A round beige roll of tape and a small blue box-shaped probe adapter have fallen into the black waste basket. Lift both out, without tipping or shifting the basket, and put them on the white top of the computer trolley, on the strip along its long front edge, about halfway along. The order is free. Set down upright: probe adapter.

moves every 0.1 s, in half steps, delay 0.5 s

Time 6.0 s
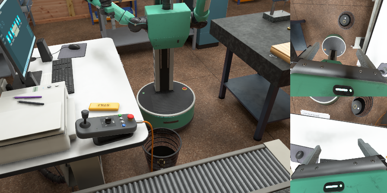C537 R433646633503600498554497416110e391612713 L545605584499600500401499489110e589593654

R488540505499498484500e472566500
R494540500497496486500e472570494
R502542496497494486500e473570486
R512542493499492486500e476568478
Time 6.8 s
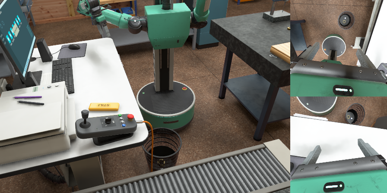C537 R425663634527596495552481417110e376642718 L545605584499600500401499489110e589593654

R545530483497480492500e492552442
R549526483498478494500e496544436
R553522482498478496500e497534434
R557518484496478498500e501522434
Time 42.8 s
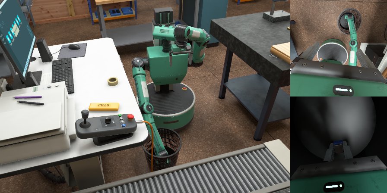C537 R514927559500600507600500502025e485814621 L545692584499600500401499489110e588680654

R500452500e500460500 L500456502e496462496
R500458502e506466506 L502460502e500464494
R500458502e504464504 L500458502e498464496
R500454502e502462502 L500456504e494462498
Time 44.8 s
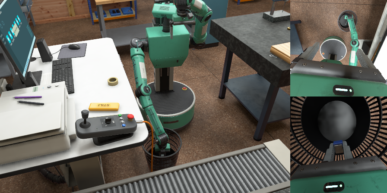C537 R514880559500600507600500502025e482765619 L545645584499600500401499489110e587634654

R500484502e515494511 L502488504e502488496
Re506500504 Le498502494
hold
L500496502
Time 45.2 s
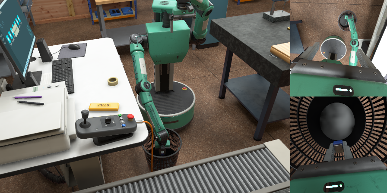C537 R514873559500600507600499502025e483759619 L545637584499600500401499489110e587628654

hold
hold
R502480502
R506462496
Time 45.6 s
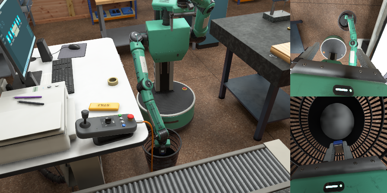C537 R515871559500600507600500502025e486757621 L545636584499600500401499489110e589623654

R515438481498500502500
R528424470
R537414457
R543412453500500502500
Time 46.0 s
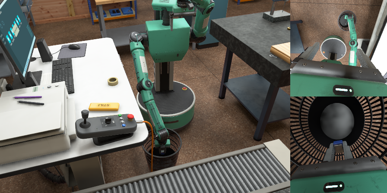C537 R515870559500600507600500502025e486757621 L545635584499600500401499489110e589623654

R543404453498500502500
R541398455
R537392459498500502500e541450487
R536388465e533442486
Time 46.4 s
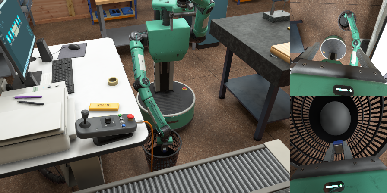C537 R519857553499600506600501502025e481747615 L545635584499600500401499489110e589623654

R530378470e515434481
R524376476
R517374479498500500500
R513372483
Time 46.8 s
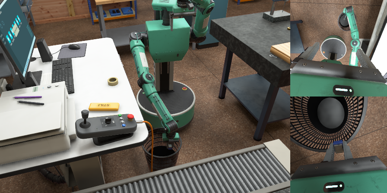C537 R528836543498600506600502501025e489738612 L545635584499600500401499489110e589623654

R507372489500498502500e489426491
R501372492e489422493
R492372495500500500500e479424493 Le498506494
R484370499500500500500e474424496
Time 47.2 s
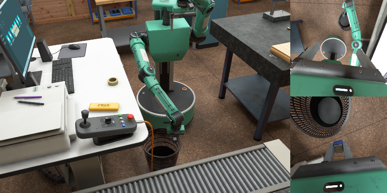C537 R535810536497600505600503502025e491723608 L545635584499600500401499489110e589623654

R474372504
R469378510
R457382513
R449384520e445430512
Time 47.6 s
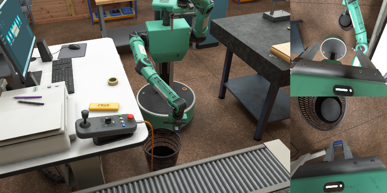C537 R536783532496600504600504502025e486705604 L545636584499600500401499489110e588624654

R442386528500498500500e435428518
R436392534e429434523
R430398539502500498500e424442527
R427404543502500498500e420448532
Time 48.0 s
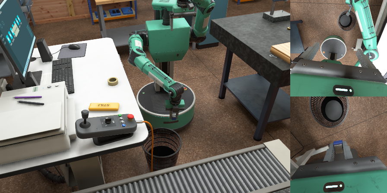C537 R528752534496600504600503502025e473683605 L545635584499600500401499489110e589623654

R423410545e418454538
R417416550e419458542
R411424552500498498500e415466546
R407430552e415474550
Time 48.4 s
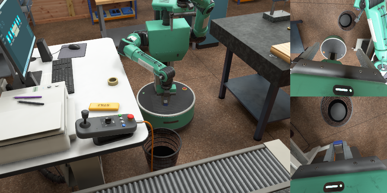C537 R517731539497600503600503503025e461670608 L545635584499600500401499489110e589623654

R402438555502500500500e415484552
R400444555e417490554
R395452553504500500500e422496556
R391458554e422504559
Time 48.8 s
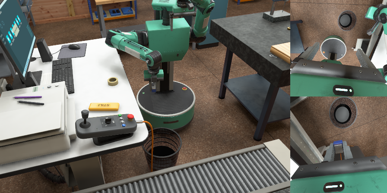C537 R499712549498600503600502503025e441659617 L545635584499600500401499489110e589623654

R389466552502502500500e424512559
R387474552502502500500e428518559
R387482552504502500500e432526559
R393492549e440530554
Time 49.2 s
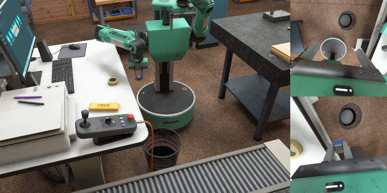C537 R477699561499600503600501504025e422654630 L545635584499600500401499489110e589623654

R413512540
R436530528502500502500
R465538516
R488534507
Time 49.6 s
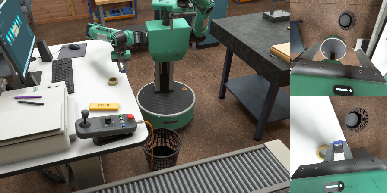C537 R452693572500600505600500503025e404656644 L545635584499600500401499489110e589623654

R500520504
hold
hold
hold
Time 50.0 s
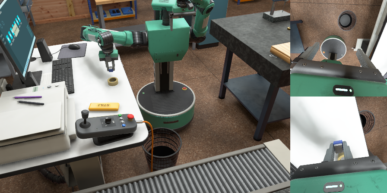C537 R435698580500600507600500503025e391665656 L545635584499600500401500489110e589623654

R500508500
R502518500
R502522502
R502520504
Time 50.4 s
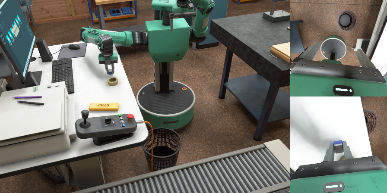C537 R434701580500600507600500503025e390666656 L545635584499600500401499489110e589623654

R502510504
R502502502
hold
hold
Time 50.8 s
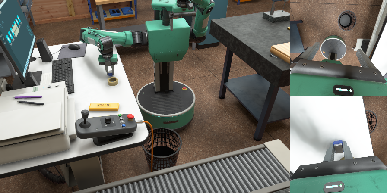C537 R434704580500600507600500503025e390667656 L545635584499600500401499489110e589623654

R502500502500500500540
R502498502500500500540
R502496502500500500540
R502494502500500500540
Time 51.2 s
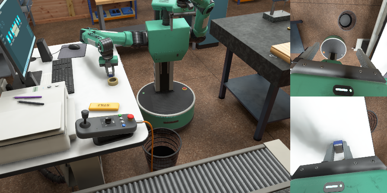C537 R434705580500600507600500503025e389668656 L545635584499600500401499489110e589623654

R502496502500500500535
hold
hold
hold
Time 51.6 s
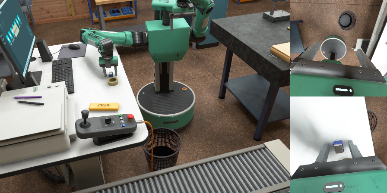C537 R434706580500600507600500503066e389669656 L545635583499600500401499489110e589624654

R502482502e506486500
R504462504
R515438507
R529426510
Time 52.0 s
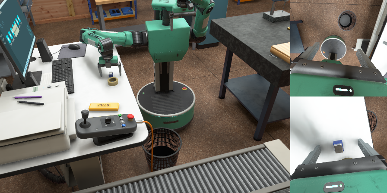C537 R434705580500600507600500503110e389668656 L545635584499600500401499489110e589623654

R547426513
R559438518e529460486
R553458516
R539476513
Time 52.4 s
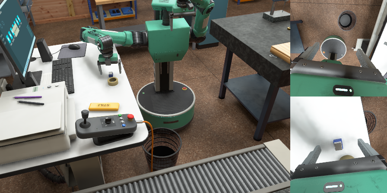C537 R435700580500600507600500503110e390666656 L545635584499600500401499489110e589623654

R521490507
hold
hold
hold
